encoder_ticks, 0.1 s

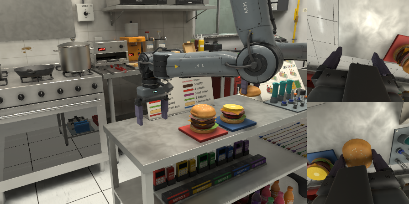R joints -13 -2 10 105 -15 -92 5, 353 -284 910, 0 -1 -100, 0 -100 1, 79. L joints -21 -10 23 114 -18 -91 -6, 283 330 916, 0 0 -100, 1 -100 0, 94. Torso joints 630. Base. Camera -453 735 1246, 83 -46 -30, -50 -87 -3
1904,2022,2162,3245,1874,998,2105,79,1813,1939,2309,3343,1841,1009,1978,94,630,0,0,2048

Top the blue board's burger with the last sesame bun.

1902,2019,2158,3252,1875,991,2107,79,1813,1939,2309,3344,1841,1009,1978,94,630,0,0,2048
